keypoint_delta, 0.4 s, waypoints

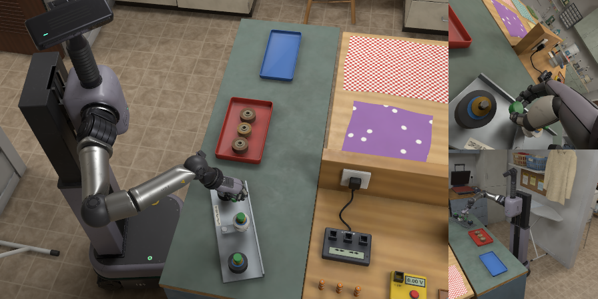R -64 1390 855, 1 100 0, 100 -1 -5, 18, tips 12 25 104, 19 55 105, 5 55 105, -8 36 47. Base. Camera 2381, -5 80 60, 100 7 0

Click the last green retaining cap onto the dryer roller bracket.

R475470543515500504485500495t501519494i499490497m500491497r500499501 B500500500
